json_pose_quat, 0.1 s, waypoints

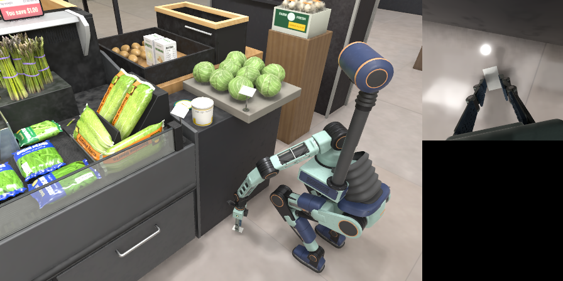R 365 264 31, 0 0 -100, 42 -91 0, 36. Camera -410 1216 1584, 60 -55 -58, -67 -74 0
{"arm": {"position": [0.365, 0.264, 0.031], "rotation": [0.001, 0.977, 0.214, 0.000], "gripper": 0.036}}

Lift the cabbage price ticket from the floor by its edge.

{"arm": {"position": [0.366, 0.264, 0.028], "rotation": [0.000, 0.977, 0.215, 0.003], "gripper": 0.044}}
